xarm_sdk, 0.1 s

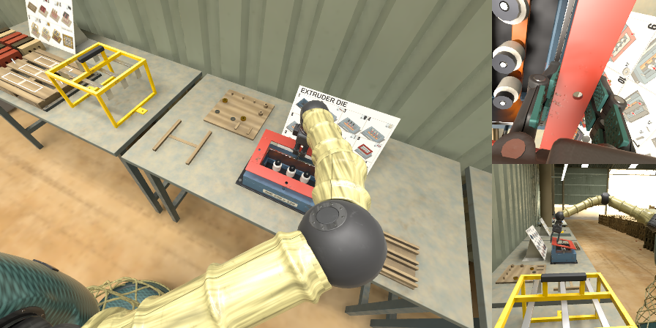R 889 -530 154, 23 -3 -97, 97 -10 23, 42. Base. Camera 252 -479 863, 55 15 -82, 34 -94 5
arm.set_servo_cartesian([889.0, -529.9, 153.9, 166.7, 0.3, 84.1])
arm.set_gripper_position(320)
base.move(0.0, 0.0, 0.0)

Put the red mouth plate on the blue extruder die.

arm.set_servo_cartesian([887.0, -528.8, 164.0, 165.0, 0.2, 83.6])
arm.set_gripper_position(243)
base.move(-0.2, 0.0, 0.0)
